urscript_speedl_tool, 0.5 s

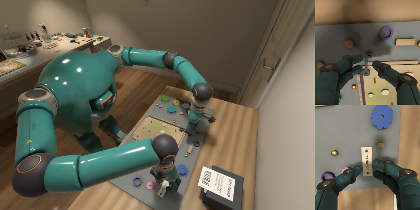R 10 587 220, 1 100 1, 86 0 -50, 20, tips 0 -19 146, 12 18 146, -12 18 146. L 143 587 465, -7 100 5, -54 0 -84, 18, tips 0 18 146, 12 -17 147, -12 -17 147. Base. Camera 641, -2 67 74, 100 3 0

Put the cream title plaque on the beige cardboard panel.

speedl(in_tool([0.000, 0.000, 0.000, 0.00, 0.00, 0.00]), a=5) # right
rq_move(214) # right
set_thumb([0.000, 0.000, 0.000]) # right
set_index([0.000, 0.000, 0.000]) # right
set_middle([0.000, 0.000, 0.000]) # right
speedl(in_tool([0.002, 0.000, 0.031, -0.01, -0.02, -0.02]), a=5) # left
rq_move(226) # left
set_thumb([0.000, -0.003, 0.000]) # left
set_index([0.000, 0.002, 0.000]) # left
set_middle([0.000, 0.002, 0.000]) # left
set_base([0.000, 0.000, 0.000])
